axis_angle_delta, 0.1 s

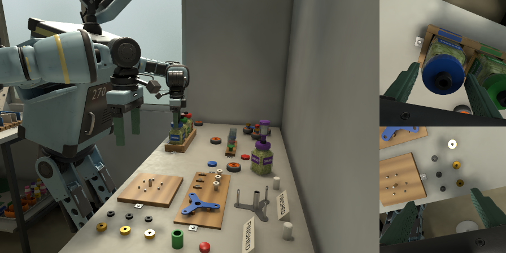R 388 -392 266, -1 1 -100, 0 -100 -1, 80. L 343 206 132, 1 0 -100, -13 99 0, 68. Base. Camera 706 -1026 494, -23 93 -28, 97 24 0

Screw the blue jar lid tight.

right position: 0.0 0.0 0.0
left position: 0.0 0.0 -0.1; rotation: 0.00 0.00 1.00 27.9
base: 0.0 0.0 0.0
